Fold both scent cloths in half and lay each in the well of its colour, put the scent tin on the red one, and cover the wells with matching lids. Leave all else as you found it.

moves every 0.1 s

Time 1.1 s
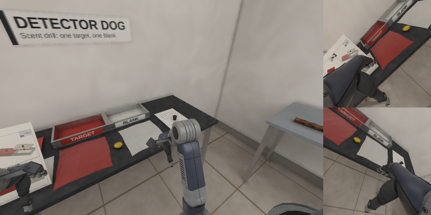C529 R505614353500600500463500593096t515488623i521606624m504606625r487607622l472604602e528629295 L400609312500600500537500407096t515512623i521394624m504394625r487393622l472396602e423626258 E478529

R501499499 L501499499
E510503
E535511
R500500499 E567521
L500500499 E591528
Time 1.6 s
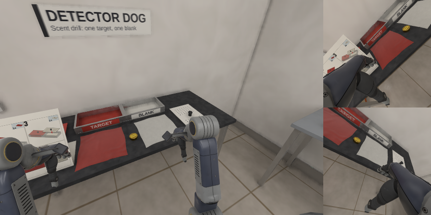C532 R527613351500600500480500598096t515488623i521606624m504606625r487607622l472604602e540628290 L416608329500600500521500402096t515512623i521394624m504394625r487393622l472396602e430625271 E488532

E597530
E582525
E551516
hold
hold
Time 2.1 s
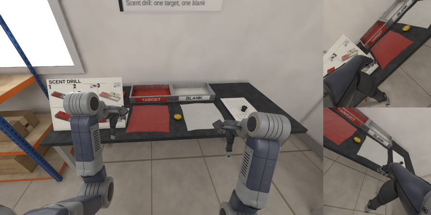C538 R566611336500600500513500599096t515488623i521606624m504606625r487607622l472604602e558626274 L454606352500600500487500401096t515512623i521394624m504394625r487393622l472396602e448622293 E508538

hold
hold
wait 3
B505498501
B512496503
B520493504
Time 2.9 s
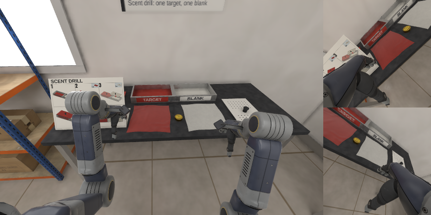C538 R567610337500600500514500599096t515488623i521606624m504606625r487607622l472604602e559626275 L455605353500600500486500401096t515512623i521394624m504394625r487393622l472396602e449622295 E508538

B527491505
B534488507
B540486509
B546485510
B550484510
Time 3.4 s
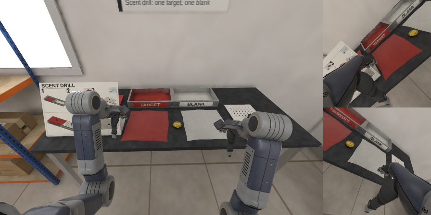C538 R567611337500600500514500599096t515488623i521606624m504606625r487607622l472604602e558626275 L455606353500600500486500401096t515512623i521394624m504394625r487393622l472396602e448622294 E508538

B553482511
B556481512
B558481512
B558481512
B557481512
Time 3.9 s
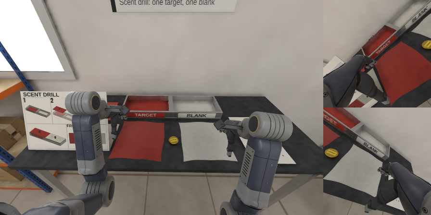C538 R567611336500600500514500599096t515488623i521606624m504606625r487607622l472604602e559626277 L455606353500600500486500401096t515512623i521394624m504394625r487393622l472396602e449622296 E508538

B556481512
B553482511
B548483510
B543485509
B538487508
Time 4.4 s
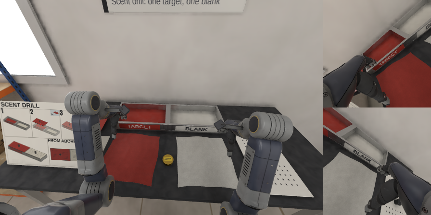C539 R567611336500600500514500599096t515488623i521606624m504606625r487607622l472604602e558626273 L455606352500600500486500401096t515512623i521394624m504394625r487393622l472396602e448622293 E508538

B532489507
B525492506
B517494504
B509497502
hold
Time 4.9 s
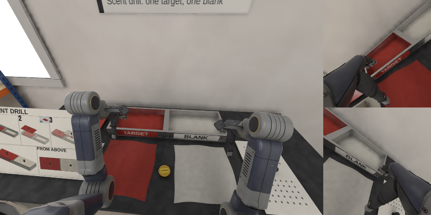C539 R567611336500600500514500599096t515488623i521606624m504606625r487607622l472604602e558626273 L455606352500600500486500401096t515512623i521394624m504394625r487393622l472396602e448622293 E508538

hold
hold
hold
L501500501
hold
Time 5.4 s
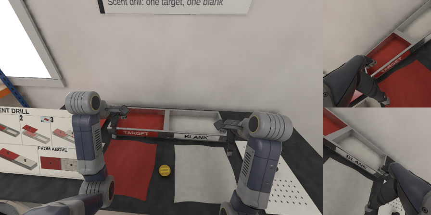C538 R567611336500600500514500599096t515488623i521606624m504606625r487607622l472604602e558626274 L455606353500600500486500401096t515512623i521394624m504394625r487393622l472396602e448622294 E508538

hold
hold
E499506
E496528
E492554
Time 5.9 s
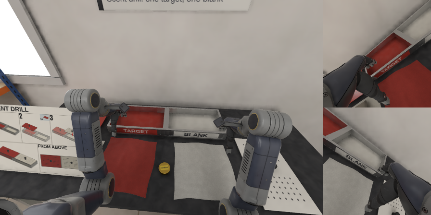C540 R566610337500600500513500599096t515488623i521606624m504606625r487607622l472604602e558625275 L454605353500600500487500401096t515512623i521394624m504394625r487393622l472396602e448622294 E508540

E489572
E490568
E493545
hold
hold
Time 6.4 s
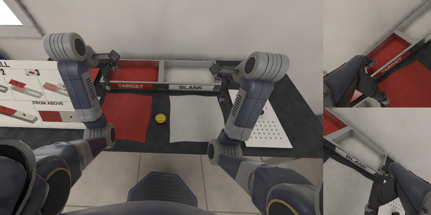C557 R562605344500600500509500600096t515488623i521606624m504606625r487607622l472604602e556620281 L449599354500600500491500400096t515512623i521394624m504394625r487393622l472396602e445616295 E505557

hold
hold
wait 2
B500502500
B501510502
B503520503
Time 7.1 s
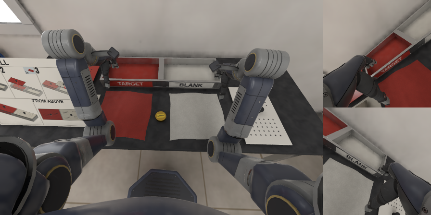C558 R561605344500600500509500600096t515488623i521606624m504606625r487607622l472604602e554619282 L448599354500600500491500400096t515512623i521394624m504394625r487393622l472396602e444616296 E505557

B504525504
B502519503
hold
hold
hold
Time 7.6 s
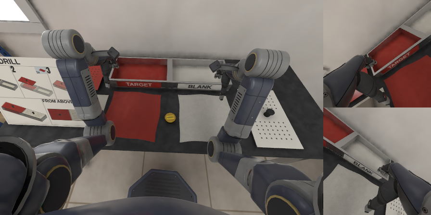C558 R562604344500600500509500600096t515488623i521606624m504606625r487607622l472604602e557619281 L449599354500600500491500400096t515512623i521394624m504394625r487393622l472396602e447616295 E505557

hold
hold
hold
hold
hold
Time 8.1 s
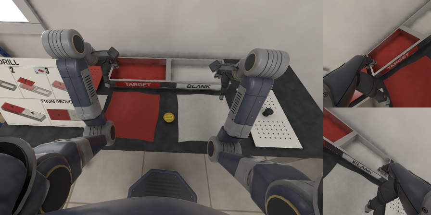C558 R561604344500600500509500600096t515488623i521606624m504606625r487607622l472604602e556619281 L449599354500600500491500400096t515512623i521394624m504394625r487393622l472396602e445616295 E505557

hold
hold
R489503498500499500500t500505501i500495501m500495500r500495500l500497502 L499503502t500496501i500505501m500505500r500505500l500503502
R477508497500498500500 L499507506500499500500
R467512497501497500500t500505501i500494501m500495500r500495500l500497502 L499511509500498500500t500496501i500506501m500505500r500505500l500503502
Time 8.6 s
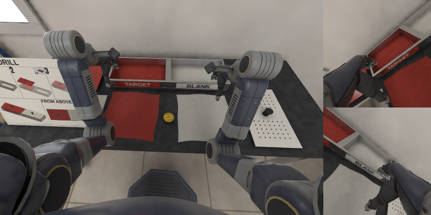C558 R557606343500600500507500600095t515492624i521601625m504602625r488602622l472602604e554621279 L448601356500600500492500400095t515509624i521399625m504398625r488397622l472398604e445616295 E505557

R460514496501497501500t500504500i500496500m500495500r500495500l500496502 L499513511501498500500t500495500i500504500m500505500r500505500l500504502
R456516495501496501500t500511502i500495501m500498500 L498514511501498500500t500487502i500506501m500503500
R454516494501496501500t500502500i500499500m500498500r500498500l500499501 L498515508501498500500t500497500i500501500m500502500l500501501
R453516494500496501500l500499500 L497515501501498500500m500501500l500501500
R453515493500496500500 L497516494501498500500
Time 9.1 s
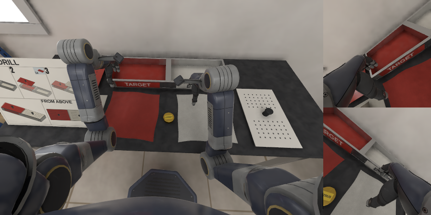C558 R533615341499600501500499600085t515498625i521597626m504598625r488598622l472598606e549625271 L448609361500600501496501400084t515502625i521404626m504402625r488402622l472402606e446620290 E505557

R453513491501496500500m500499500 L496516487501498500500
R453512490501496501500l500503499 L495516481500498500500l500497499
R452511489501497501500 L494517475500498500500
R453510488500497501500 L494518471500498500500
R454510488500496501500 L494518468500498499500
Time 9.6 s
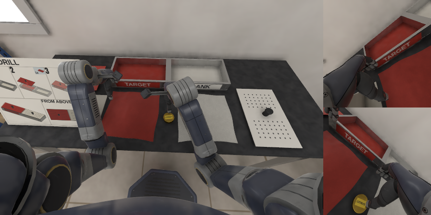C558 R506622336498600501494498600086t515497624i521597626m504597625r488598622l473597606e544626267 L445619350500600501499501400085t515503624i521403626m504402625r488402622l473403606e447627275 E505557

R456509489501496501500 L494516468
R462507490501497501500 L495514472500499500500
R471506492500498501500 L496511478
R485503496 L498506488500499500500
R496500499
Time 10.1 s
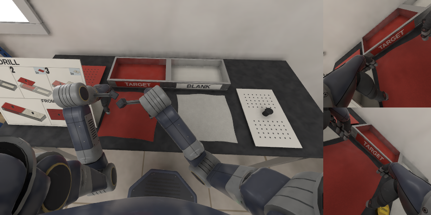C558 R489626332497600502489498599086t515497624i521597626m504597625r488598622l473597606e540625268 L442625338501600502501502400085t515503624i521403626m504402625r488402622l472403606e449631260 E505557

hold
R501500499
hold
hold
R501499498 L501499498
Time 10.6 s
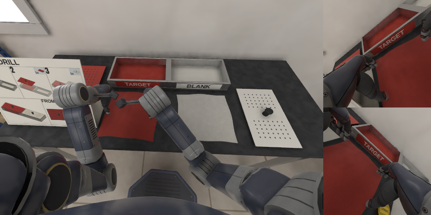C558 R488626332497600502489498599086t515497624i521597626m504597625r488598622l473597606e540625267 L442626337501600502502502400085t515503624i521403626m504402625r488402622l472403606e449631260 E505557

hold
R501499498
hold
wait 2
R501509499 L501508499
R501519499500501500500 L501518499500501501500
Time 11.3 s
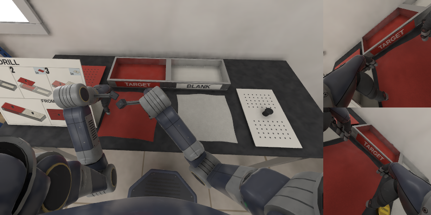C558 R488627332497600502489498599086t515497624i521597626m504597625r488598622l473597606e540626266 L442627337501600501502501400085t515503624i521403626m504402625r488402622l472403606e449631258 E505557

R501523498 L501523499
R501522498 L501523499501501500500
R501521499 L501521499
R501517499 L500517499
R501509499 L500509499
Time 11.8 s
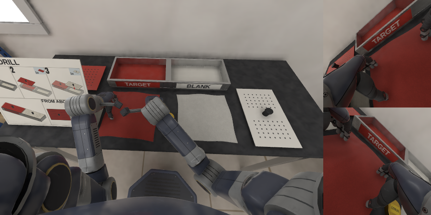C558 R488638332497600502490498599086t515497624i521597626m504597625r488598622l473597606e544628261 L442638337501600502500502400085t515503624i521403626m504402625r488402622l472403606e451632248 E505557

hold
R500501499
hold
L501501499t499501500
R500502499
L501502499
R501503499 L500503499
hold
R500504499
Rt500505500i500497500m500496500r500496500l500496502 L500504499t500496500i500503500m500504500r500504500l500504502
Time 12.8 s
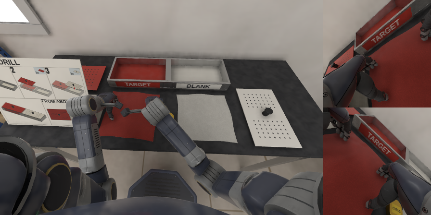C558 R488640332497600502490498599086t515496624i521597626m504597625r488598622l473597606e544628261 L442639338501600502501502400086t515504624i521403626m504403625r488402622l472403606e451632248 E505557

Rt500506500i500496500m500495500r500495500 Lt500495500i500504500m500505500r500505500
R500504499501500499500t500510500i500493499m500491500r500492500l500496502 Lt500491500i500507500m500509500r500508500l500504502
Rt500508501i500496500m500489501r500495500l500496502 L500503499t500491501i500502500m500503500r500504500
Rt500503501i500493500r500492500l500492501 Lt501474501i500510501m500508501r500503500l500503501
R501504500i500494500m500489500r500495500l500490501 L500503499501500500500t502458497i500518500m500512500r500502500l500503501
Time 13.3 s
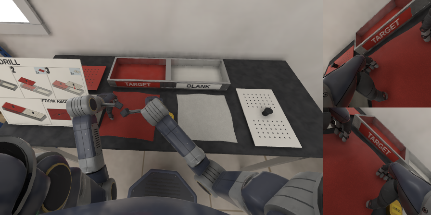C558 R488639333498600503490497599078t515496624i521587625m504590626r488587622l473586609e544628261 L442639338501600502500502400073t515499624i521413626m504408625r488410622l472409609e451632248 E505557

R501504499501500500500i500491500m500488500r500492500l500493500 Lt503454494i499520499m500513499
R501504499502500500500t500502501i500488500m500488500r500489500l500496500 L500504501502500500500t503457491i499516497m500511498r500505500l500504501
Rt500509501i500497500m500500499r500494500 Lt503463487i500519495m500517498r500513500l500512500
R500505499502500500500t501528500i500491499m500498499r500497500l500497500 L500502499502500500500t502481491i500518495m500518498r500519500l500518500
R500504498503500500500t501534498i500490498m500496498r500499500 L500502497502500500500t501490496i500517496m500515498r500517500l500516499
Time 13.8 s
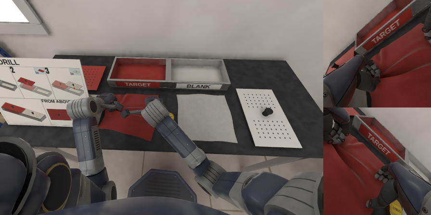C558 R488639332497600503489496599063t514498624i521574625m504579625r488577622l473580609e544628260 L442640338500600505500505400000t518448614i521438623m504433623r488427622l472426609e451632246 E505557

Rt501500500i500493500m500492500r500492500l500494500 L500501498502500500500t500493498i500513496m500511498r500512500l500511500
R501504501504501500500t501495500i500491501m500489501r500488500l500488500 L500502499501500500500t500492497i500514496m500507499r500508500l500507500
Ri500496501m500490501r500488500l500488500 Lt501490496i499516495m500506499r500506500l500506500
R501505499i500495500r500495500l500495500 L500503499500500500500t501489495i499516495m500506499r500505500l500505500
Ri500497500m500495500r500497500l500496500 Lt501491496r500504500l500504500
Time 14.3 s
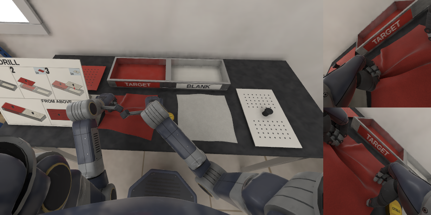C558 R488639332497600506490494599050t515500625i521564625m504565625r488564622l472567609e545629259 L442640338501600508501508400000t517448616i521440624m504441622r488439622l472437609e451631244 E505557

Rt501514501i500493498m500498499r500496500l500495500 Lt501494498i499512496m501504500r500504500l500504500
Rt501530498i499486495m500495497l500495500 Lt500501502i499508498m501502501
Rt503543494i499482492m500492496r500497500l500497500 Lt500504503i499505499m500501501r500503500l500503500
Rt503541493r500497500l500498500 Lt501506504i500503500r500503500l500503500
Rt504539489i499484496m501486498r500492500l500492500 Lt501507504
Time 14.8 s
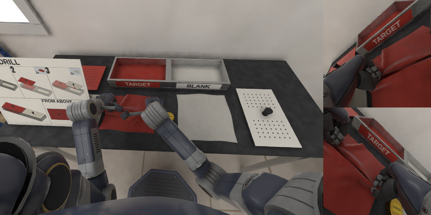C558 R488639332497600506490494599004t516532622i520546619m504555621r488559622l472561609e545629259 L442640338501600508501508400000t515453620i521443624m504443624r488445622l472443609e451631244 E505557

R501502501t502522491i499485498m501486499r500487500l500487500 Lt501508503i500501500m500499501r500499500l500499500
Ri498484496m501487499 Lt500510503i500498501m500497501r500495500l500495500
Rt502519493i498485494m500490499 Lt500511502i500496501m500496501r500494500l500494500
R501503499t501513496i498489495m499493499 Lt499511503m500496502
R501504499t501508498i499493497m500496500 Lt499512503i501495501
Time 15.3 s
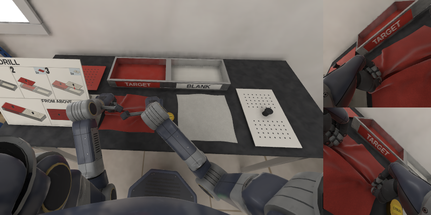C558 R488639332497600507490492599000t516531623i522545624m503545624r488547622l472549609e545629259 L442640338501600508501508400002t516459622i521443624m504441624r488439622l472437609e451631244 E505557

Rt500506499i499496498m501498500 Lt499513504i501494502m500496502
Rt500503500i498498499m501499500 Lt499514504l501500500
Rt499500500i499499499 L500505498t499515504
R501504498500500499500t500499500m500500499 Lt499517503i500497501m500497501
Rt500498501i501500500 Lt499518503m500497501
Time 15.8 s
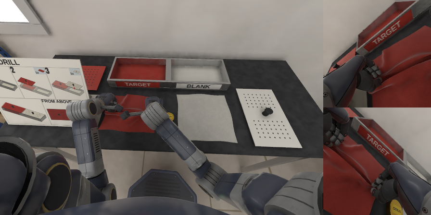C558 R488639332497600508490492599000t516530623i520544623m504546625r488547622l472549609e545629259 L442639338501600508501508400007t515461623i521438626m504439625r488439622l473437609e451631244 E505557

Rm500500501 Lt499519503
Rt499498501i500501501m500500501 Lt499519503i500498500
Rt499497501m500499500 Lt499519504i500499500
Lt499519504
Lt500508502i500503499m500501500r500505500l500505500
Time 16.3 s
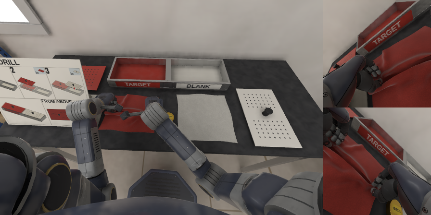C558 R488639332497600508490492599001t516530624i521546624m504546625r488547622l472549609e545629259 L442639338501600508501508400012t515464624i521437626m504437626r488439622l473437609e451631244 E505557

Rt499496501 Lt500497499i500507498m500504498r500506500l500506500
Rt499498501 Lt501490497i499510497m500506498
Rt500504499i500496499m500498499 L500505498t501488496i499509498m500506498
R501503499t500510497i499493497m501496498 L500503499t501489496i500505498
R501502499t501513496i499491496m501495497 L500502499t501491496i500505498m500505499r500501500l500501500
